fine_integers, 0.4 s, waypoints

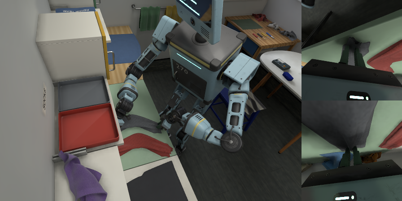R 625 -150 20, 67 -7 -74, 11 99 1, 10. L 347 36 19, 20 -43 -88, 90 44 -1, 17. Base. Camera 910 406 1012, -51 -42 -75, -72 69 10
62539,-15016,1997,1415,24018,-445,1032,34732,3608,1936,14355,22931,-3663,1695,0,0,0

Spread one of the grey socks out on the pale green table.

62554,-15012,1887,1413,24020,-443,2133,34808,3634,1847,14392,22989,-3615,2101,0,1,0
